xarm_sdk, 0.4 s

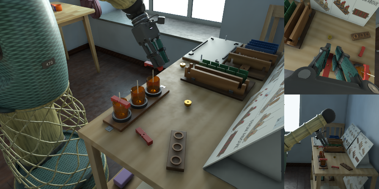R 602 185 966, 54 -7 -84, -12 -99 0, 17. Camera 954 -481 1343, -45 68 -57, 85 53 -4
arm.set_servo_cartesian([602.4, 185.2, 965.9, 179.9, -32.8, -6.8])
arm.set_gripper_position(129)

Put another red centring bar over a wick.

arm.set_servo_cartesian([601.6, 185.7, 961.2, 179.9, -32.7, -7.0])
arm.set_gripper_position(63)
